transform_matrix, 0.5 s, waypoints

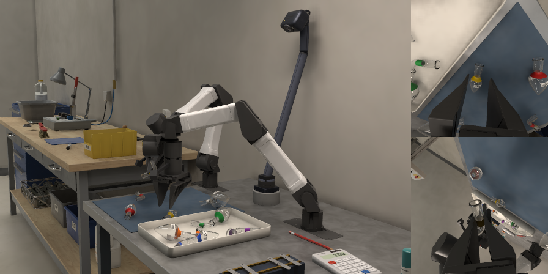R 399 -155 975, 47 72 -51, -69 -7 -72, 14. L 431 29 914, -1 -2 -100, 50 -86 1, 37. Camera 1057 1299 1331, -51 -85 -14, -85 52 1
right matrix: 0.553 -0.687 0.470 0.399 -0.694 -0.068 0.717 -0.155 -0.461 -0.723 -0.514 0.975; gripper: 0.014
left matrix: 0.864 0.503 -0.010 0.431 0.502 -0.864 -0.019 0.029 -0.018 0.012 -1.000 0.914; gripper: 0.037

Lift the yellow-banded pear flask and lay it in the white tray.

right gripper: 0.011
left matrix: 0.865 0.501 -0.014 0.431 0.501 -0.866 0.001 0.031 -0.012 -0.008 -1.000 0.871; gripper: 0.027
